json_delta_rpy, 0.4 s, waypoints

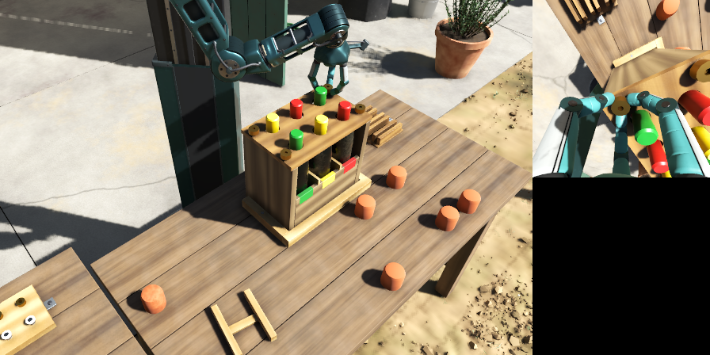R -50 390 291, 1 0 -100, 99 -16 0, 22, tips 0 -20 151, 16 9 151, -17 10 152. Base. Camera 1038 324 1037, -69 -7 -72, -10 100 0

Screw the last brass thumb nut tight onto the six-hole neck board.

{"arm": {"position": {"x": -0.6, "y": -0.9, "z": 0.6}, "rotation": {"roll": 0.0, "pitch": 0.5, "yaw": -38.2}, "grip": 0.06, "thumb": {"thumb_x": 0.0, "thumb_y": 0.3, "thumb_z": -0.8}, "index": {"index_x": -0.8, "index_y": -0.4, "index_z": -0.8}, "middle": {"middle_x": 0.5, "middle_y": -0.5, "middle_z": -0.4}}, "base": {"forward": 0.2, "left": 0.0, "turn_left": 0.0}}
